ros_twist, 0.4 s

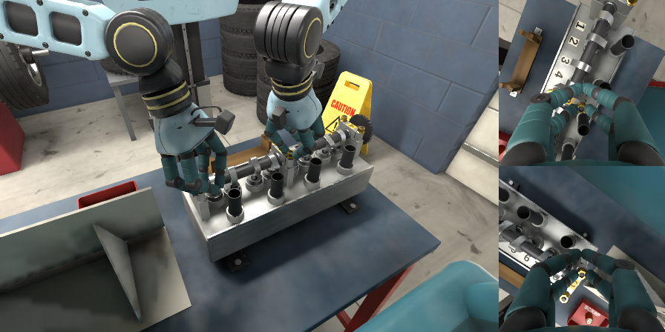R 488 -114 193, 23 17 -96, 58 -82 0, 0, tips 19 -8 129, 19 7 129, -19 12 131, -19 -13 131. L 470 75 193, -11 26 -96, 91 41 0, 0, tips 19 7 128, 19 -5 128, -19 -13 130, -19 11 130. Base. Camera 796 -202 509, -66 36 -66, 48 88 0

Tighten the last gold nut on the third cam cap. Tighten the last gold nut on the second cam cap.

right_twist: {linear: {x: 0.000, y: -0.031, z: 0.000}, angular: {x: 0.00, y: 0.00, z: -1.98}}
right_gripper: {position: 0.000}
right_thumb: {thumb_x: 0.000, thumb_y: -0.018, thumb_z: 0.008}
right_index: {index_x: 0.000, index_y: 0.025, index_z: 0.010}
right_middle: {middle_x: 0.000, middle_y: 0.024, middle_z: 0.012}
right_ring: {ring_x: 0.000, ring_y: -0.022, ring_z: 0.011}
left_twist: {linear: {x: 0.032, y: -0.006, z: 0.000}, angular: {x: 0.00, y: 0.01, z: -1.98}}
left_gripper: {position: 0.002}
left_thumb: {thumb_x: 0.000, thumb_y: 0.029, thumb_z: 0.012}
left_index: {index_x: 0.000, index_y: -0.040, index_z: 0.020}
left_middle: {middle_x: 0.000, middle_y: -0.038, middle_z: 0.018}
left_ring: {ring_x: 0.000, ring_y: 0.038, ring_z: 0.020}
cmd_vel: {linear: {x: 0.000, y: 0.000}, angular: {z: 0.000}}
